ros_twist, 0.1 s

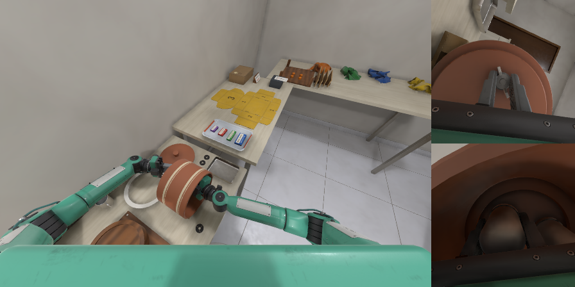R 492 139 125, 64 76 -10, -46 27 -85, 49. L 529 206 126, -8 -99 -9, 21 -11 97, 20. Base. Head 0 48. Camera 134 3 769, 67 0 -75, 0 -100 0

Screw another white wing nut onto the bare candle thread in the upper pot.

right_twist: {linear: {x: 0.000, y: 0.000, z: 0.000}, angular: {x: 0.00, y: 0.00, z: 0.00}}
right_gripper: {position: 0.039}
left_twist: {linear: {x: 0.000, y: 0.000, z: -0.001}, angular: {x: -0.13, y: -0.22, z: -0.06}}
left_gripper: {position: 0.000}
cmd_vel: {linear: {x: 0.000, y: 0.000}, angular: {z: 0.00}}
head: {pan: 0.00, tilt: 0.00}
